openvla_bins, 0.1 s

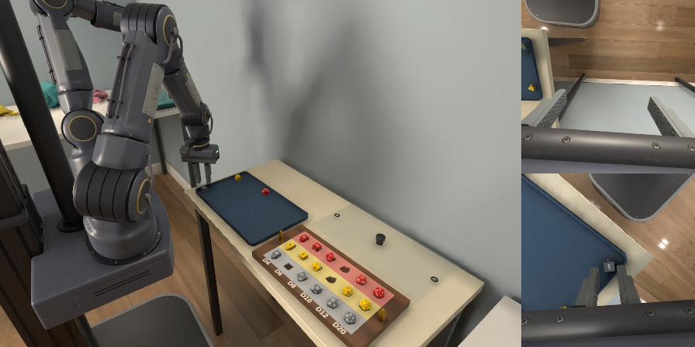R -188 20 1047, 2 87 49, -98 -7 18, 24. L -306 -271 1147, 2 87 49, -53 -41 74, 110. Base. Camera 1363, -2 -87 -49

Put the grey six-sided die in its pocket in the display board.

128 128 128 127 127 128 55 128 128 128 128 128 128 255 128 128 128
